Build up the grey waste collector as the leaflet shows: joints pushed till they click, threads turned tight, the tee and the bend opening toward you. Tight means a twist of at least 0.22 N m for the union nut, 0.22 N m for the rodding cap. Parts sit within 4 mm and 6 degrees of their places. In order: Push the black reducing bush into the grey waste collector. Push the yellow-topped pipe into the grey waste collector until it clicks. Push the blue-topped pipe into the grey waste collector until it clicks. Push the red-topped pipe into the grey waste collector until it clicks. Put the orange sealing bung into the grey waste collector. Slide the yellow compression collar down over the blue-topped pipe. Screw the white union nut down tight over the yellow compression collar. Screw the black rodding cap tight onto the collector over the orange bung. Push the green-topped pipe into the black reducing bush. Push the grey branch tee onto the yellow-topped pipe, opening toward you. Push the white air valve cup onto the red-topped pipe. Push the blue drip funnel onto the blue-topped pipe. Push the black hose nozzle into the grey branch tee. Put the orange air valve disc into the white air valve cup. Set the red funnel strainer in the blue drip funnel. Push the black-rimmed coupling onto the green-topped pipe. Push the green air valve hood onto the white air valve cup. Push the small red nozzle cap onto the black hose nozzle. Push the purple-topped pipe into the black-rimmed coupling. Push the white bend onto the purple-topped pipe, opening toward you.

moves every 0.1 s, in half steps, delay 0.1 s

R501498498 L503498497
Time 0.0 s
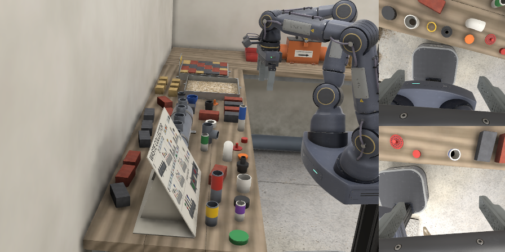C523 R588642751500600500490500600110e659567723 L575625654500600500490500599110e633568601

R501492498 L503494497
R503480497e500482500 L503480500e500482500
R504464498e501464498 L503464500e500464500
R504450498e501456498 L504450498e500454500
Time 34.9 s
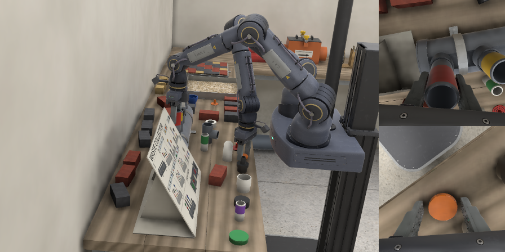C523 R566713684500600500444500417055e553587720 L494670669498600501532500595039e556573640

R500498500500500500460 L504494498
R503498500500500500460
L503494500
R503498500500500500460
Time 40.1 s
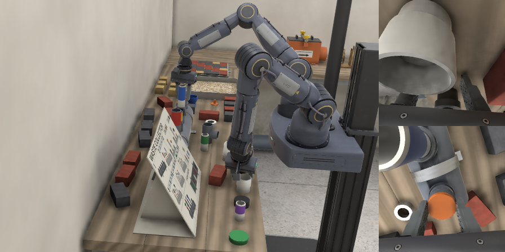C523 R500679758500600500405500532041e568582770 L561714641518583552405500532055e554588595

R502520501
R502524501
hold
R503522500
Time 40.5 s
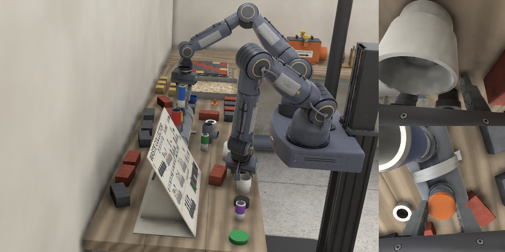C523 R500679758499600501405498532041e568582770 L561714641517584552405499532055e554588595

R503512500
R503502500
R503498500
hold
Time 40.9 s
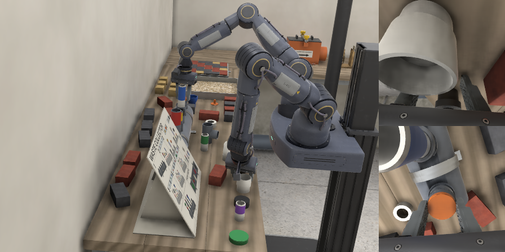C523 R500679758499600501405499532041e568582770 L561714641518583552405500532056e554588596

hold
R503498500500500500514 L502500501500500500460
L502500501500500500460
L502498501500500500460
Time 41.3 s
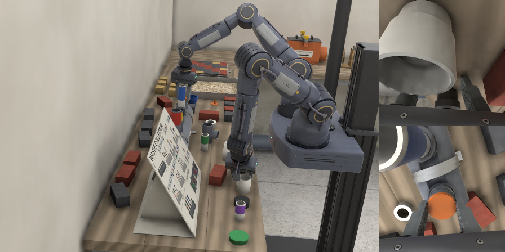C523 R500679758500600501405500532041e568582770 L561714641518584552405500532055e554588596

hold
hold
L503500500500500500460
L501500498500500500490
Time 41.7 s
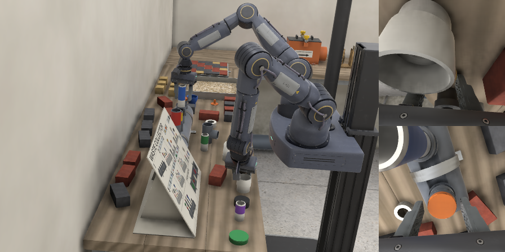C523 R500679758500600501405500532055e568582770 L561714641518584552405500532041e554588596

L501500498500500500490
L503500500500500500490
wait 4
R504472501503500500500 L500470500
R513448503507498498503 L500438500
R539442510514494496500 L498404506
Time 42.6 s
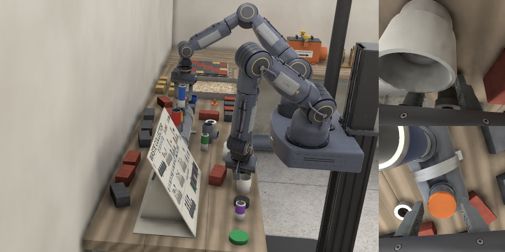C523 R501677759501600501405500532055e569581770 L561712641518584552405500532041e555586597

R566462516519490493504 L491388513
R586490523526488491500 L476380527
R597516526532486491506 L463386542
R597540526536482492500 L447400557
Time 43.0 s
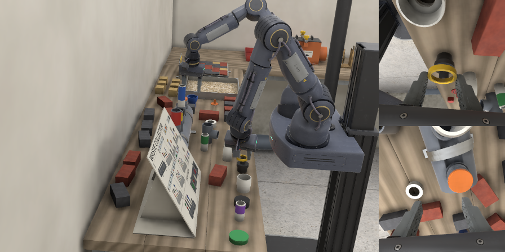C523 R513669762504599515403500526059e576572767 L558690644518584552405500532041e570566606

R588554524538482493500 L435418568
R574574522538482493500 L424432580502500501500
R556588518535484494503 L419444586
R533586511527488497500e429548472 L418456590
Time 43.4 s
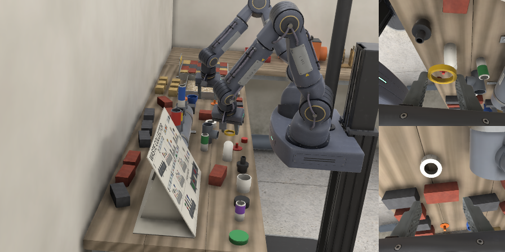C523 R531681767505591542401499513062e576569762 L545671657518584552405500532041e578558615

R516572506518492500500 L419462589
R507544504510496501500 L421462596
L424462598
L430460601
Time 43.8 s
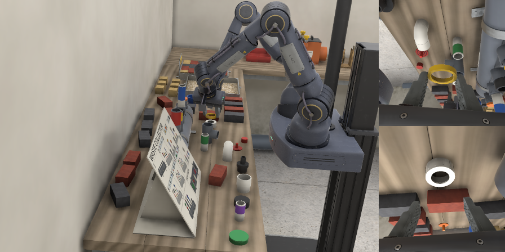C523 R535696769503584555400499507065e564578757 L527663676518584552405500533041e571561626

R503498500 L434458602
L442458606
L449458607e473532573
L457456609
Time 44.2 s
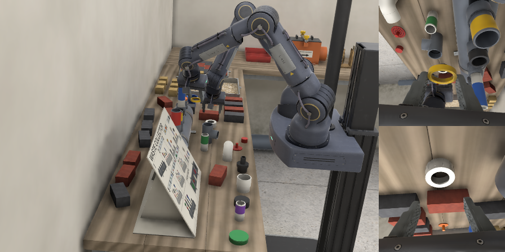C523 R535696769503584555400499507065e564578757 L513654698518584552405500533041e564566639

L463456611
L468458615
L470466612
L476486594
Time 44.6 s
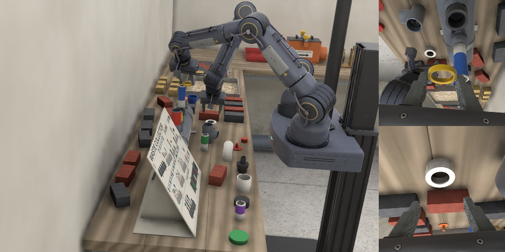C523 R535696769503584555400499507065e564578757 L504646722518584551405500533041e559575655

L482506566
L489510533
hold
hold
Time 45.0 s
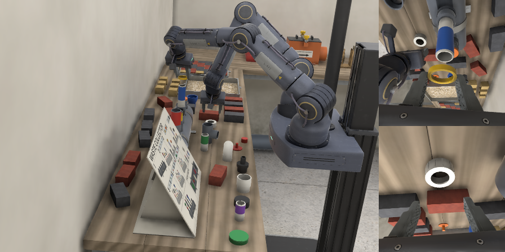C523 R535696769503584555400499507065e564578757 L500646738518584552405500533041e555585665

hold
hold
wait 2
L504498495
hold
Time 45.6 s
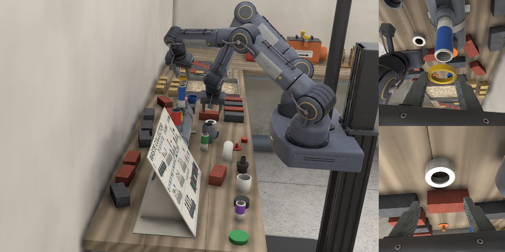C523 R535696769503584555400499507065e564578757 L500645738517584552405500532041e555585665

hold
L503498497
hold
R501510498 L501508498
R501530498 L500524500
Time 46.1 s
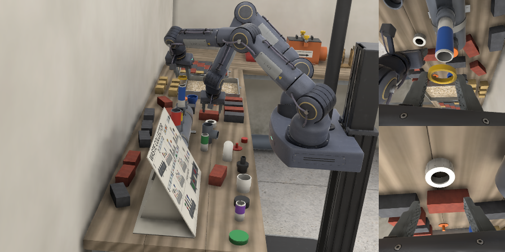C523 R535696769503584555400499507065e564578757 L500645737517584552405500532041e555585665

R501550498 L500534500
R500558500 L500534500
R501556498500500500500 L503532500
R501550498 L503536500
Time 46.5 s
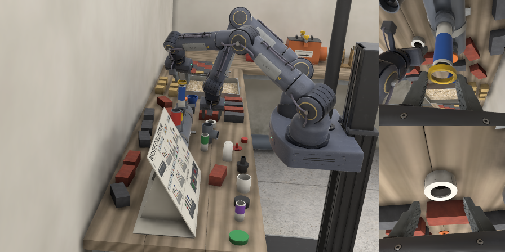C523 R535705770503584555400500507065e558584756 L499651738518584552405500532041e554587665

R501538498 L504542498
L501550498
L503552497
L503554497
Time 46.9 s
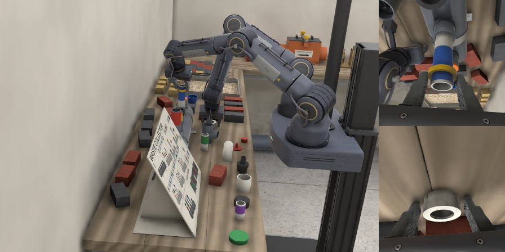C523 R535714770504584555400500507065e554591755 L499661738518584552405500532041e553590666

L501552498
L501556498
L501546498
L503532497
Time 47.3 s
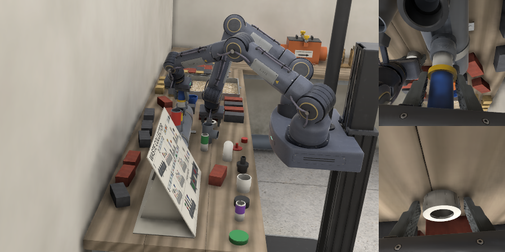C523 R535713770503584555400500507065e554591755 L499673738518584552405500532041e550594667

L503518497
hold
hold
R501500498500500500460 L501498498500500500514
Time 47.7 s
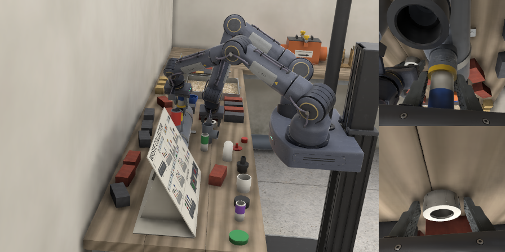C523 R535713770503584555400500507065e554591755 L499677738518584552405500532041e549597667

R501500498500500500460
R501498498500500500460
R501498498500500500460
R503498497500500500490
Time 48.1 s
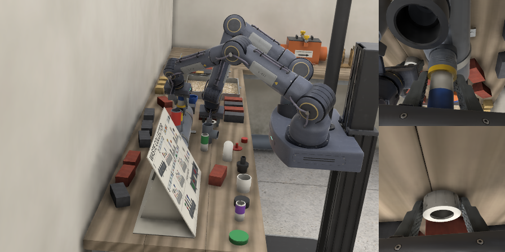C523 R535714770504584555400500507052e554591755 L499677738518584552405500532044e549597667

R503498497500500500490
R501498498500500500490
hold
R501498498
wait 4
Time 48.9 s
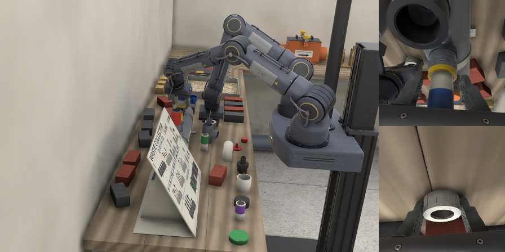C523 R535714769504584554400500507052e554591755 L499677738518584552405500532055e549597667

hold
hold
R503498497
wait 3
R501466498 L498470485
R501432498502496501500 L492438469
R498400496502480501500 L487410451
R492384493501462498500 L485404439500500500497
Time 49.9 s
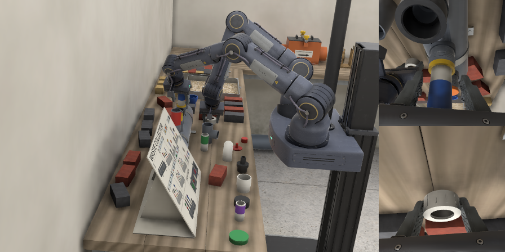C523 R535707769503584555400500506052e558585755 L498671735517584552405500532055e550593665

R485372490501446498500 L483400426500500500497
R478370483500434500500 L488408417500502500500
R471378475500428500500 L501436399497508500500
R461384468501426498500 L513464386493516502500e515460449
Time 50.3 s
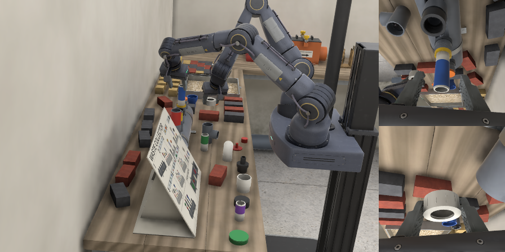C523 R532681767483584552405500469052e578565757 L495652721518584552405500533052e552583655

R452396458501426498500 L522488378490522505500e518464452
R444404448500424500500 L526502374489526506500e517468451
R435416438500426500500 L529508373488528505500
R423424427500426500500 L530508369486532507497
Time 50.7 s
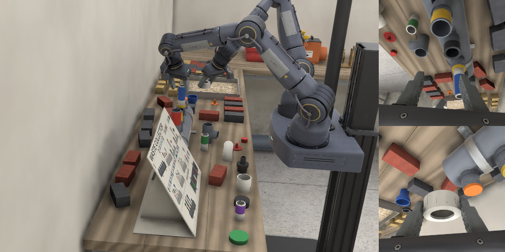C523 R522659759459584536435500424052e599556760 L498647696522587544411499546052e557574644

R415438418500430500500 L529508371488536508500
R414448416502436501500 L527508369486538509500
R430474431502454501500 L526508371485538511500
R453498451500470500500 L527508372487538512500
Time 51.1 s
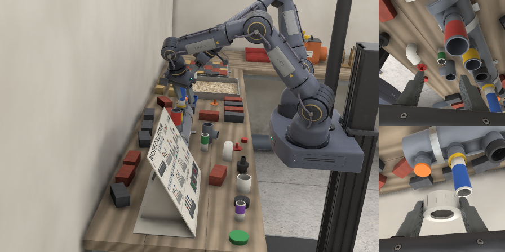C523 R505645742447584512479500402052e599557761 L504649668526592530425499566052e561568633

R477506475499484502500 L527508372488540514500
R494502492 L526508371490540515500
L524506372490540515500
L524506372491540516497
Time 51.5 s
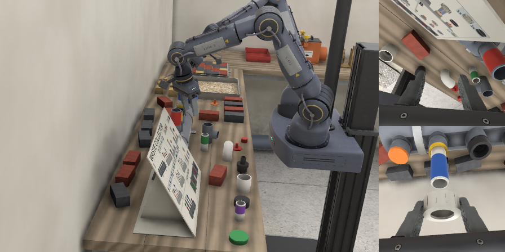C523 R498645736445584504493500400052e594559762 L509651641523596515447499585049e568563624

L523506377491538516500
L523506377494538516500
L523506374495536514500
L523506377495534514500
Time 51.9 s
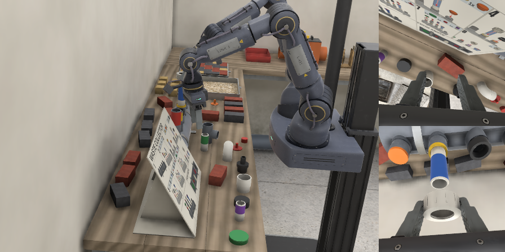C523 R498645736445584504493500400052e594559762 L514653614514599504474499596046e577559613

L524506379498532514500
L524504382499528513500
L522504397499522510500
L517502417499516507500
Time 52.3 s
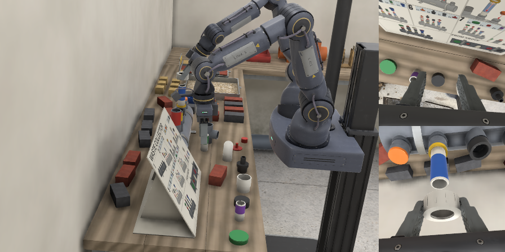C523 R498645736445584504493500400052e593559762 L519654589504600501496499600046e584559604

L511502445499510504500
L509500465497506503497
L507500474499504502500
L507500477499504502500
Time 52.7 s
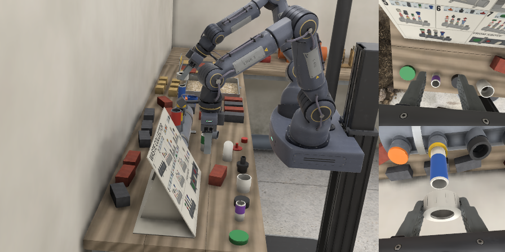C523 R498645736445584504493500400052e593559762 L522655575501600500505500600046e586559601

L505500486
hold
hold
hold
hold
